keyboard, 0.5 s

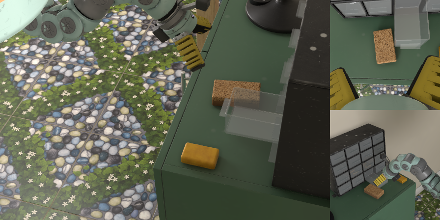R 42 720 861, 61 79 -10, -17 1 -99, 87. Camera 1672, -4 73 69, 100 6 0

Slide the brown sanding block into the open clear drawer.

> f18
